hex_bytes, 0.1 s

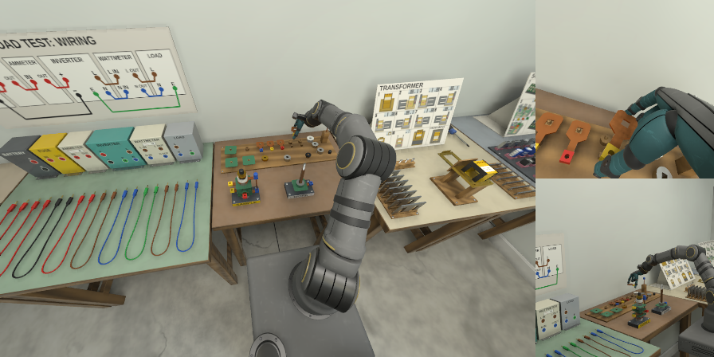R 123 511 672, -38 92 5, 13 1 99, 46, tips 12 -1 105, 13 78 106, 5 37 53. Base. Head -10 52. Camera 613, 0 79 61, 100 0 0

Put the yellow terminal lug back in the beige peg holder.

7C382C8B483E8037619E6800800800800800800800800800800800800800800
